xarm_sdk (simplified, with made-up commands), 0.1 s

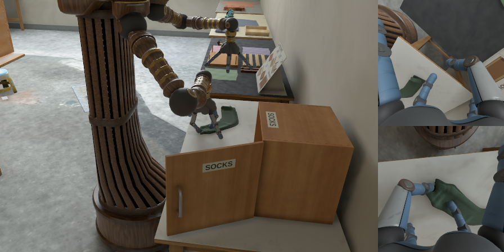R 410 -108 820, 5 4 -100, 77 63 6, 56, tips 0 -37 178, 146 0 157, 0 38 179, -143 0 160. L 514 434 979, 0 0 -100, 5 100 0, 40, tips 0 30 179, 146 0 158, 0 -29 179, -145 0 158. Base. Camera 505 -1692 1655, -10 88 -46, 99 12 2
right.set_servo_cartesian([410.4, -108.3, 819.6, 176.4, 0.1, 129.3])
right.set_gripper_position(244)
right.move_thumb(0.0, -37.3, 178.1)
right.move_index(145.7, 0.0, 157.1)
right.move_middle(0.3, 38.4, 178.5)
right.move_ring(-142.9, 0.0, 160.3)
left.set_servo_cartesian([514.0, 433.6, 978.5, -180.0, 0.0, 176.9])
left.set_gripper_position(173)
left.move_thumb(0.0, 30.0, 179.0)
left.move_index(145.8, 0.0, 157.6)
left.move_middle(-0.2, -29.4, 179.0)
left.move_ring(-145.5, 0.0, 157.7)
base.move(0.0, 0.0, 0.0)

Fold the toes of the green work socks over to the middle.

right.set_servo_cartesian([412.7, -105.9, 816.3, 175.7, 0.0, 129.2])
right.set_gripper_position(214)
right.move_thumb(0.0, -34.0, 179.0)
right.move_index(145.5, 0.0, 157.4)
right.move_middle(0.3, 34.7, 178.5)
right.move_ring(-146.8, 0.0, 156.6)
left.set_servo_cartesian([514.2, 433.5, 978.8, -180.0, -0.1, 176.9])
left.set_gripper_position(172)
left.move_thumb(0.0, 30.1, 179.1)
left.move_index(145.6, 0.0, 157.7)
left.move_middle(-0.2, -29.9, 179.1)
left.move_ring(-145.8, 0.0, 157.4)
base.move(-0.1, 0.0, 0.0)
